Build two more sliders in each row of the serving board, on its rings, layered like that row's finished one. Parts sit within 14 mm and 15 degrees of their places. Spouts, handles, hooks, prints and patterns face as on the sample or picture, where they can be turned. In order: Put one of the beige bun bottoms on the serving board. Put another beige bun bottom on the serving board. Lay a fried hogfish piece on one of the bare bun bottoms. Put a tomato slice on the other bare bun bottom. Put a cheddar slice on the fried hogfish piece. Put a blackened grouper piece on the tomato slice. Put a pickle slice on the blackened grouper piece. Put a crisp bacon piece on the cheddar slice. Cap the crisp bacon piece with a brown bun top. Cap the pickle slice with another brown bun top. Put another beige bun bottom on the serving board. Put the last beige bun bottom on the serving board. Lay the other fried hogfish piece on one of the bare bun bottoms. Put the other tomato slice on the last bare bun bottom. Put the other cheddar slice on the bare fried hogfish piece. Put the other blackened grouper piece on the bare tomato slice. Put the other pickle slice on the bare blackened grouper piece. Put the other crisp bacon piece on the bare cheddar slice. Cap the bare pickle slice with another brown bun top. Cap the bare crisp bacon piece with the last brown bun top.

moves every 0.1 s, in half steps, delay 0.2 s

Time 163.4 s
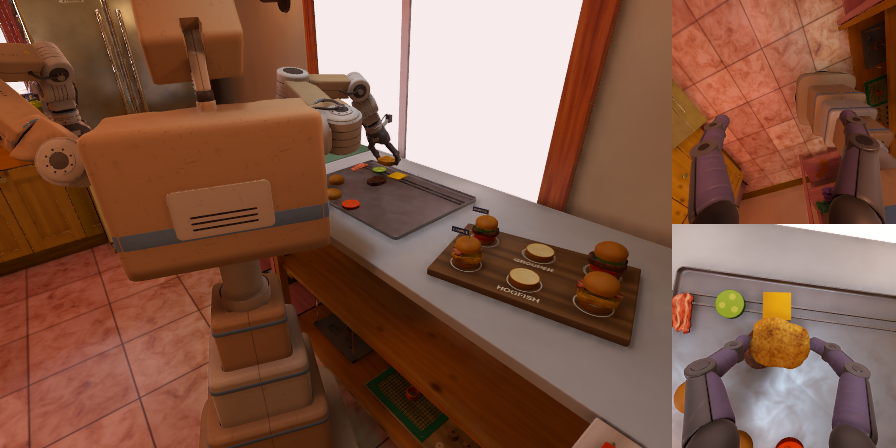C529 R547616568539587529559501419066t500454646i500536646e470544529 L325591498500600500597500525126t500575646i500426647e313511445

R548486438497538499500e518490505
R547486437500540500500
R543486438500538500500
R544486436500538500500
R544486436500540500500
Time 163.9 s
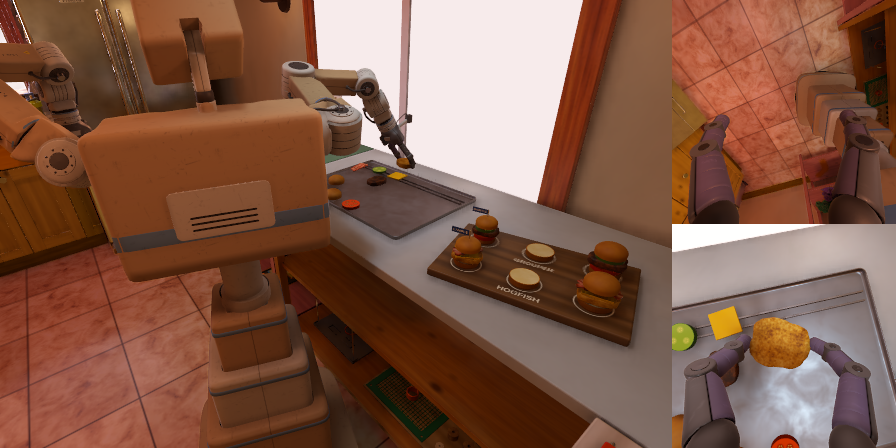C529 R558614553546587515530500405066t500454646i500536646e475541530 L325591498500600500597500525126t500575646i500426647e313512445

R541486435498540501500
R539486434497538499500
R539486434499538498500
R539486429500540500500
R537486430500538500500
